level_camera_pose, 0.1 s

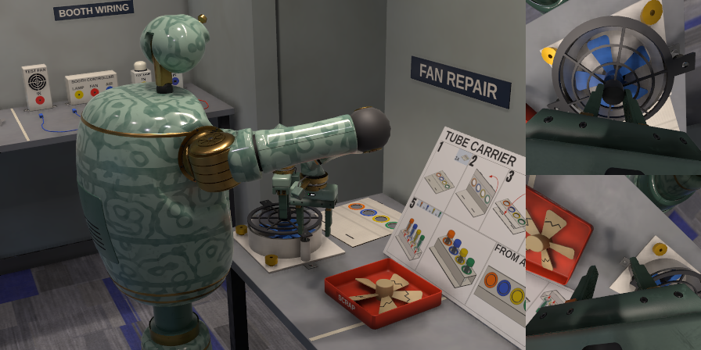R 99 772 1622, -1 100 0, -96 -1 29, 58. L 28 806 1826, 0 100 1, 16 0 99, 34. Base. Camera 911, -1 36 93, 100 4 0
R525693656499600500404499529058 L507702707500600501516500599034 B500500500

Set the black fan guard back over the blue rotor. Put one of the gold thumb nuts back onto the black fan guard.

R525693655 L507702707500600500516500599024
